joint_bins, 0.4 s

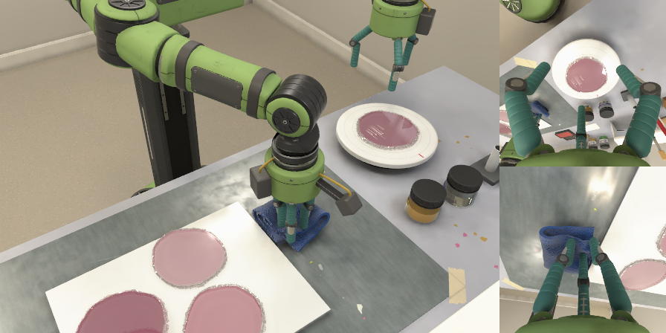R joints 88 7 -98 39 -85 81 -17, 632 -101 882, 3 2 -100, 74 -67 1, 26. L joints 87 46 -75 99 90 -103 52, 488 216 982, 0 0 -100, 0 100 0, 102. Torso joints 695. Camera 997 -416 1451, -62 40 -68, 54 84 0

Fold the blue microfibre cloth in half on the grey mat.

129 124 130 119 130 129 117 81 128 128 128 128 128 128 128 255 128
